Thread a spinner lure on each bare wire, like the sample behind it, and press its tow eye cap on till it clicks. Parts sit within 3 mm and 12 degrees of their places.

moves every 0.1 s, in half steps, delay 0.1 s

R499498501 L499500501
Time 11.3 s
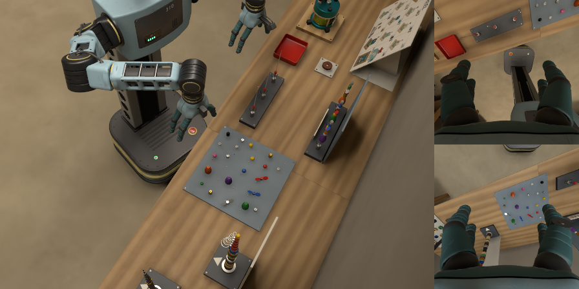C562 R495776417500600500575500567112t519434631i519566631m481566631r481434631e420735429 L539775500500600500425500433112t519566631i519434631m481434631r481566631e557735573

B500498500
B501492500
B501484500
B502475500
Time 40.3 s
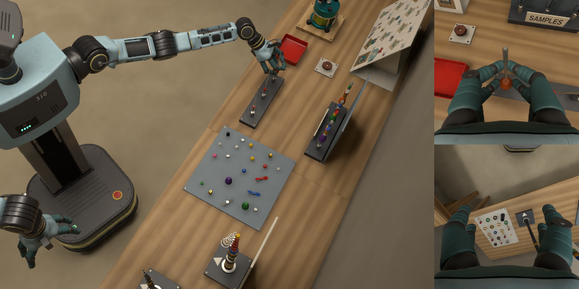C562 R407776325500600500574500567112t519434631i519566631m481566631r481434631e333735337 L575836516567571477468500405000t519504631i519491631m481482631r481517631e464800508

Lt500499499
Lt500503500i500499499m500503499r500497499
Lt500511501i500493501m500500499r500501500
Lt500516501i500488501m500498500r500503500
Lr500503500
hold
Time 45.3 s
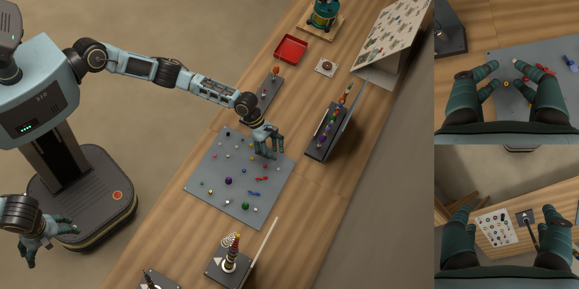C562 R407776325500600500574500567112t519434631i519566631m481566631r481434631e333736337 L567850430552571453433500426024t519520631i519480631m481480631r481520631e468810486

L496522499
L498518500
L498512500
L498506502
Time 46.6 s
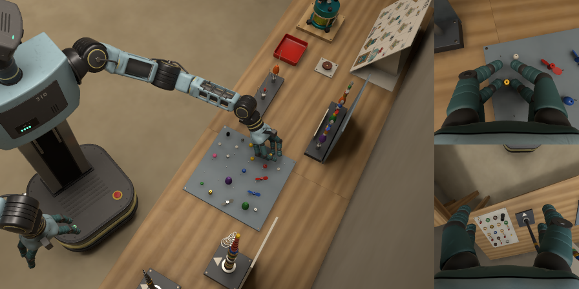C562 R407776325500600500574500567112t519434631i519566631m481566631r481434631e333736337 L567855430552571453433500426008t519512632i519488631m481486631r481514631e467811485

Lt500494500i500506500m500499500r500500499
Lt500498499i500502499m500502499r500498499
Lt500497498i500505497m500507497r500492497
L496488499t500495497i500509495m500512496r500488496
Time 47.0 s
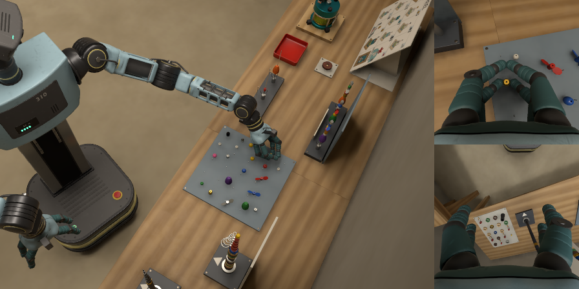C562 R407776325500600500574500567112t519434631i519566631m481566631r481434631e333736337 L567855430552571453433500426000t519507632i519492632m481486631r481514631e467811485

L496476499m500511496
L498454502t500498499i500503499m500506498r500494498
L497434506
L497408514500496500500
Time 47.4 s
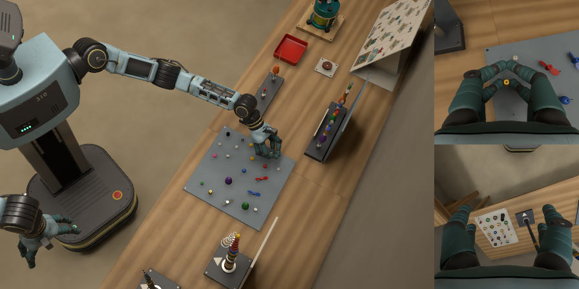C562 R408776325500600500574500567112t519434631i519566631m481566631r481434631e333736337 L567852430552571453433500426000t519506630i519494630m481488631r481512631e467811486

L498390524500490500500r500494498e508468536
L497380540500486500500e508462544
L496382554500484500500
L495390570500484500500
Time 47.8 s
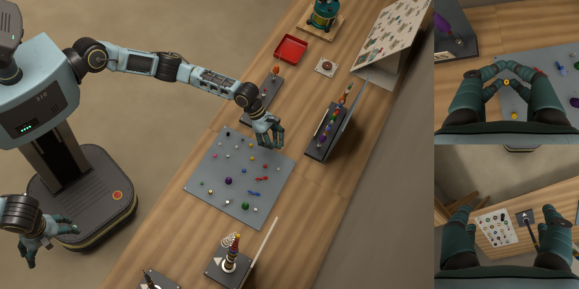C562 R407776325500600500574500567112t519434631i519566631m481566631r481434631e333735337 L567836434555571455436500423000t519506630i519493631m481487631r481513631e468806492

L497400583498484500500
L499412595498486500500
L499422606500486500500
L498432611500486500500
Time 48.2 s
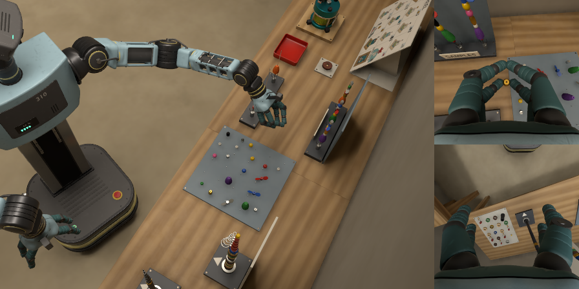C562 R407776325500600500574500567112t519434631i519566631m481566631r481434631e333736337 L567819447559571460444500417000t519506630i519493631m481487631r481513631e468800501

L497442617500484500500
L498450620500484500500
L500458624502484500500
L501464626502482500500
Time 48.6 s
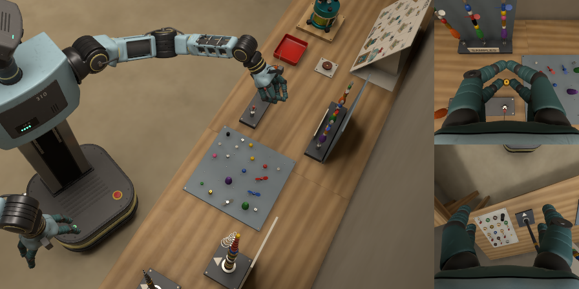C562 R407776325500600500574500567112t519434631i519566631m481566631r481434631e333736337 L568808469562570465452499412000t519506630i519493631m481487631r481513631e465796509

L501472628502482500500t500499499i500503499
L503478631500482500500
L505482631500484500500
L507486631502484500500
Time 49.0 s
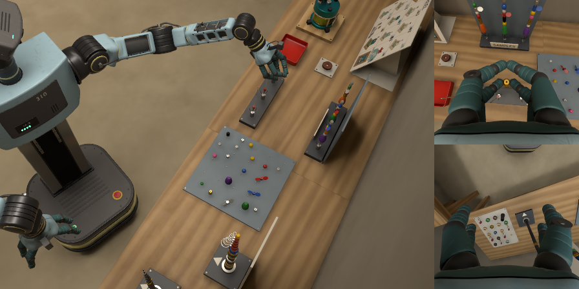C562 R407776325500600500574500567112t519434631i519566631m481566631r481434631e333736337 L568803487565571471459500409000t519507630i519493631m481487631r481513631e463796512

L507490627502486500500
L506494611502490500500
L506498591
L505500564
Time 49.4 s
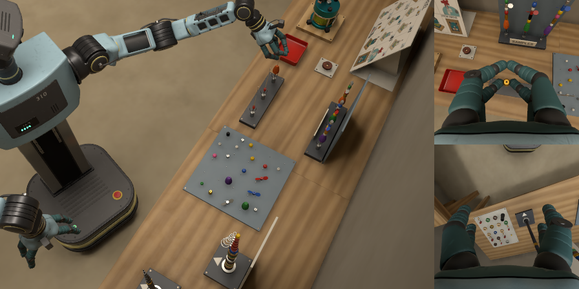C562 R407776325500600500574500567112t519434631i519566631m481566631r481434631e333736337 L570801510566571476466499406000t519507630i519493630m481487631r481513631e464791514

L505500542
hold
hold
hold
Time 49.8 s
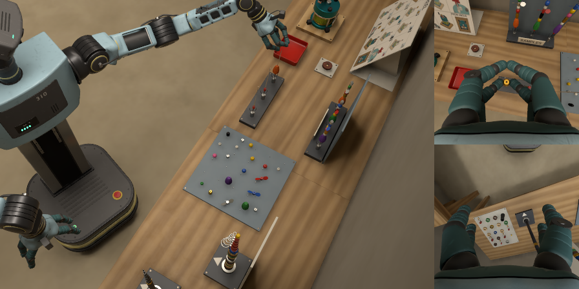C562 R407776325500600500574500567112t519434631i519566631m481566631r481434631e333736337 L571802517567571476467500406000t519507630i519493630m481487631r481513631e464789514

hold
L502498498
L507500497
L511500496
L511500496
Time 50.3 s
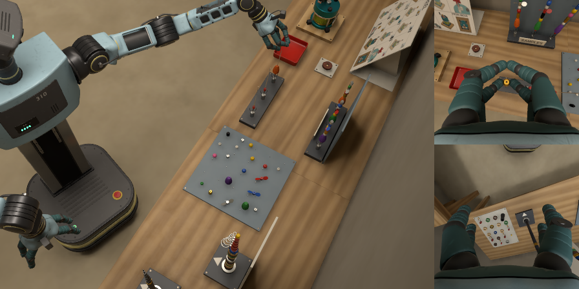C562 R407776325500600500574500567112t519434631i519566631m481566631r481434631e333736337 L572802517567571477467500406000t519507630i519493630m481487631r481513631e465788514

L509500498
L504502499
L500504498
L496504499
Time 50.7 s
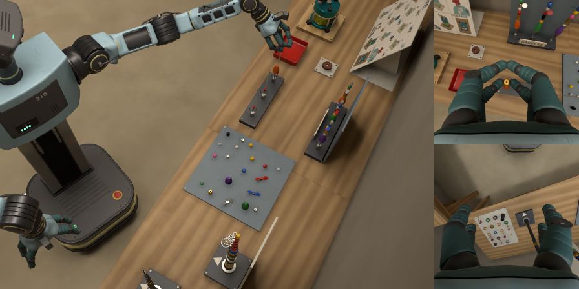C562 R407776325500600500574500567112t519434631i519566631m481566631r481434631e333736337 L574802516567571477467500406000t519507630i519493630m481487631r481513631e466785513

L496504499
L496506499
L496506499
L496510499
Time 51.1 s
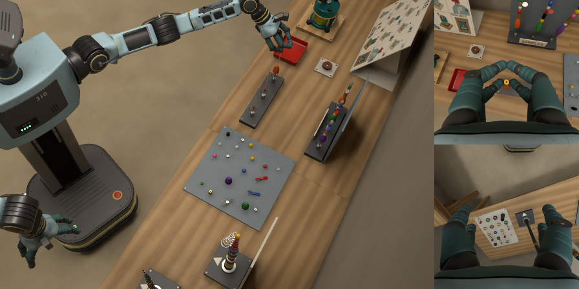C562 R407776325500600500574500567112t519434631i519566631m481566631r481434631e333736337 L575803516567571477467500406000t519507630i519493630m481487631r481513631e466786513

L496514501
L496522501
L496534501
L496548499
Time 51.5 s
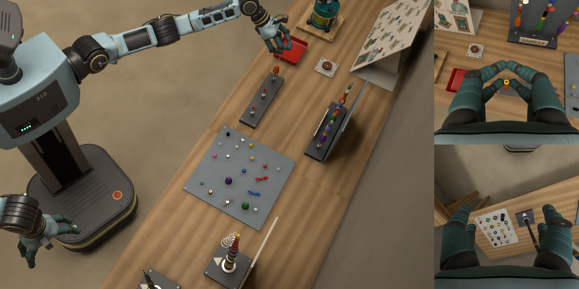C562 R407776325500600500574500567112t519434631i519566631m481566631r481434631e333736337 L575806516567571477467500406000t519507630i519493630m481487631r481513631e466787513

L496564499500498500500e490530498
L496572499e490532498
L496572501e489530496
L496562501
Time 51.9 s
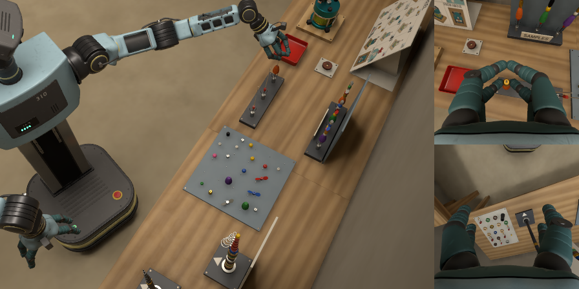C562 R407776325500600500574500567112t519434631i519566631m481566631r481434631e333736337 L575816516567571477468500405000t519507630i519493630m481487631r481513631e464792512

L496544501
L496530499
L496514499
hold
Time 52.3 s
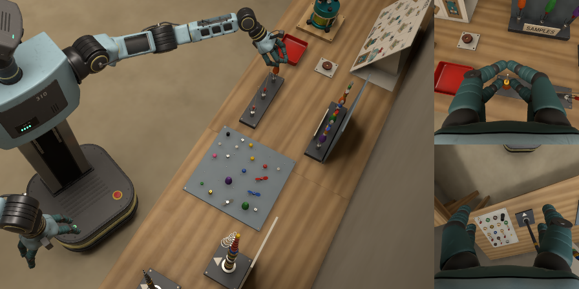C562 R407776325500600500574500567112t519434631i519566631m481566631r481434631e333736337 L575825516567571477468500405000t519507630i519493630m481487631r481513631e463795511

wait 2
Lr500494498
Lt500501500i500499499m500503498r500497498
Lt500508500i500493500m500498499r500502499
Lt500511501i500488501m500494500r500506500
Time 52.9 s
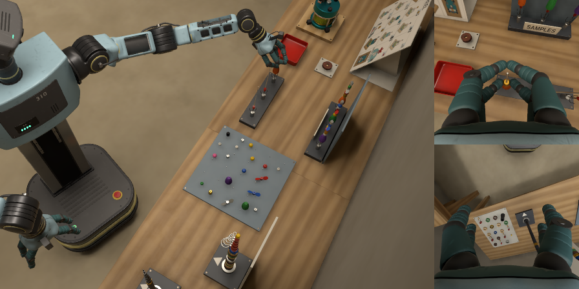C562 R407776325500600500574500567112t519434631i519566631m481566631r481434631e333736337 L575826516567571477468500405000t519508630i519493630m481487631r481513631e463796511

Lt500510501m500494500r500506500
hold
Li500497500
hold
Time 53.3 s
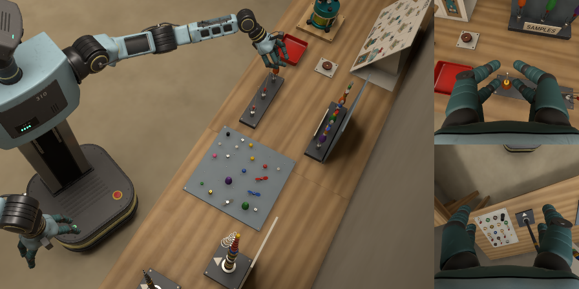C562 R407776325500600500574500567112t519434631i519566631m481566631r481434631e333736337 L575826516567571477468500405021t519519631i519482631m481481631r481519631e463796511

L496496499
L496484499
L496468499
L496440499
L496416499
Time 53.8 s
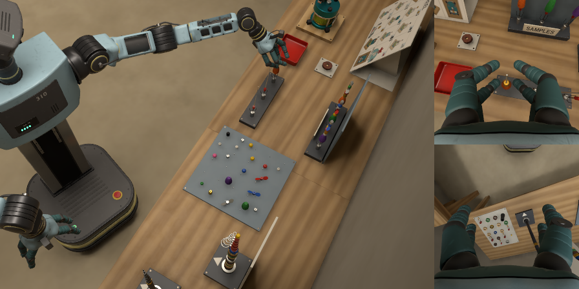C562 R407776325500600500574500567112t519434631i519566631m481566631r481434631e333736337 L575823516567571477468500405022t519519631i519481631m481481631r481519631e463795512

L496390499
L495376493
L489392457500498500500
L485424418500494500500
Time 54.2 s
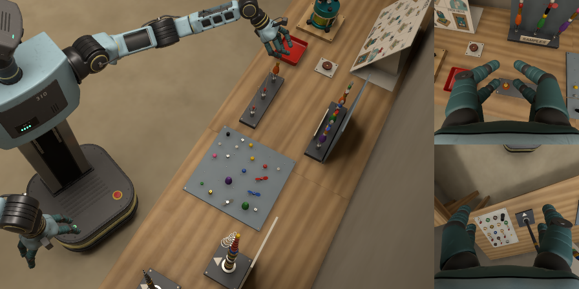C562 R407776325500600500574500567112t519434631i519566631m481566631r481434631e333736337 L575806515567571477468500405022t519519631i519481631m481481631r481519631e465789513

L481466383500488498500e494526501
L480496366498486498500
L479520360498484498500
L479532360498484498500
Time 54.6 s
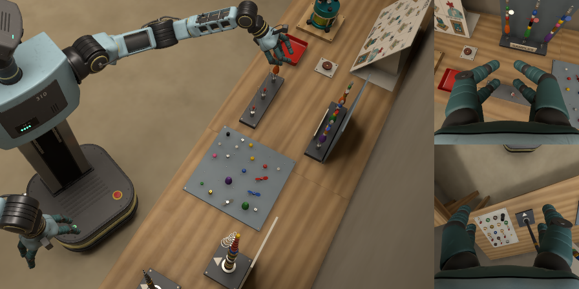C562 R407776325500600500574500567112t519434631i519566631m481566631r481434631e333736337 L572800497569571483475501403022t519519631i519481631m481481631r481519631e464790513

L478540362498482498500
L478546364496482499500
L478552366496482499500
L479556368498482500500
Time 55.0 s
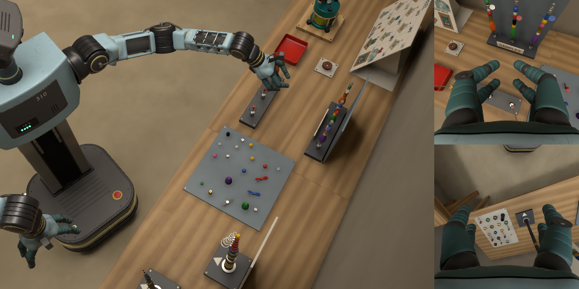C562 R407776325500600500574500567112t519434631i519566631m481566631r481434631e333736337 L569806474571570490486501401022t519519631i519481631m481481631r481519631e465794511

L479562370498484498500
L481566372498484498500
L480570374498484498500
L480572376498482498500
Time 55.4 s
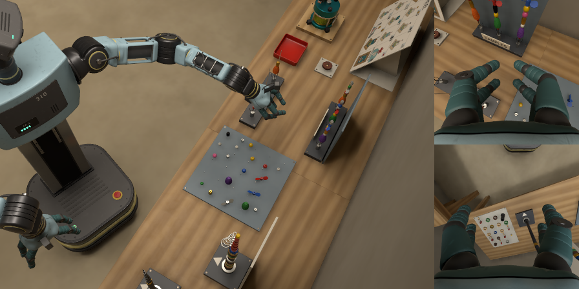C562 R407776325500600500574500567112t519434631i519566631m481566631r481434631e333735337 L567817453572570498496501400022t519519631i519481631m481481631r481519631e468797503

L481578381498482498500
L482586387498482498500
L482596397500482498500e496538400
L484602412500484498500
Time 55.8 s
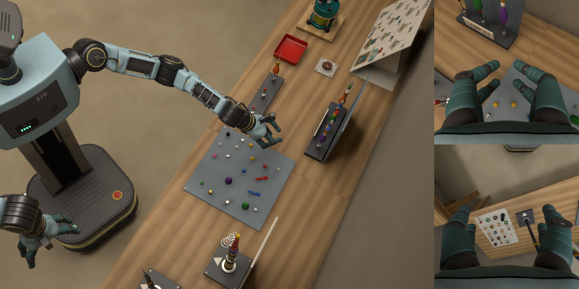C562 R407776325500600500574500567112t519434631i519566631m481566631r481434631e333735337 L564831434572569505507500400022t519519631i519481631m481481631r481519631e470806486

L486598434
L489586457
L494564479
L495542493
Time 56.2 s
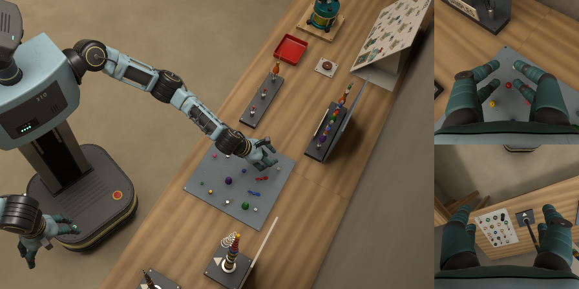C562 R407776325500600500574500567112t519434631i519566631m481566631r481434631e333736337 L562847422572568510513500401022t519519631i519481631m481481631r481519631e469811472

hold
L496508501
hold
hold
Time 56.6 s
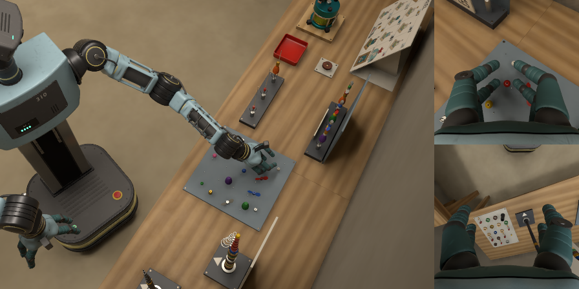C562 R407776325500600500574500567112t519434631i519566631m481566631r481434631e333736337 L562851422572568510513500401022t519519631i519481631m481481631r481519631e468812471

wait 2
L500498502
hold
L500498502
hold
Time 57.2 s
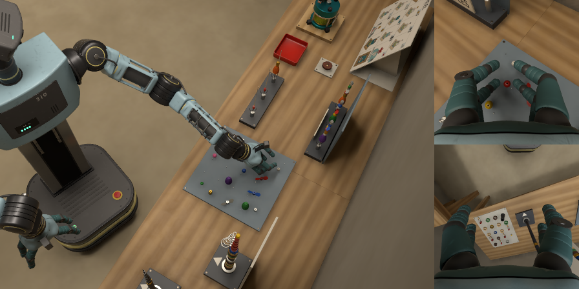C562 R407776325500600500574500567112t519434631i519566631m481566631r481434631e333736337 L563851422572568510513500401022t519519631i519481631m481481631r481519631e468812471

hold
L498502500
L500508500
L500516500
L498520500
L498520500
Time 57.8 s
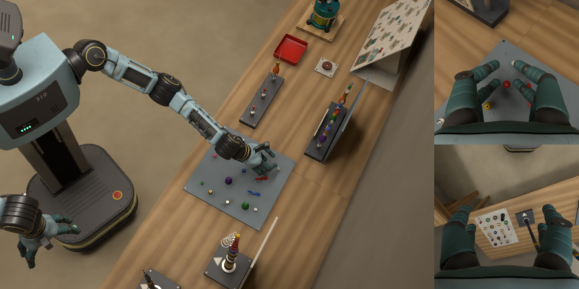C562 R407776325500600500574500567112t519434631i519566631m481566631r481434631e333736337 L563853422572569510513500401022t519519631i519481631m481481631r481519631e467812470

L498514502
L498508502
hold
hold
